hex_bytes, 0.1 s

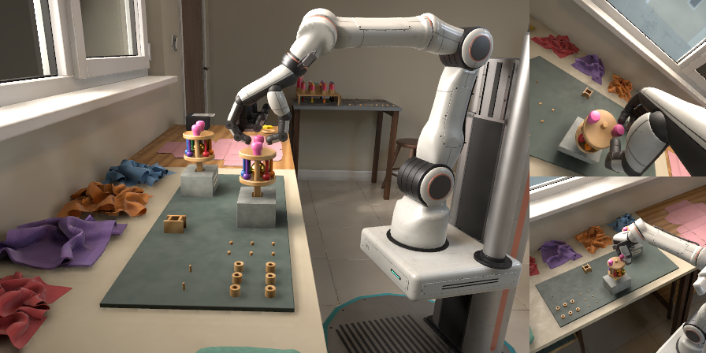R -11 223 968, 2 100 1, -99 2 13, 18, tips 24 39 154, 24 94 156, 9 62 105, -14 57 94, -31 56 84. Base. Camera 410, 0 30 95, 100 -1 0

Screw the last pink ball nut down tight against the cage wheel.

7FC8087FD80280C690DDD800800800800800800800800800800800800800800800800800800
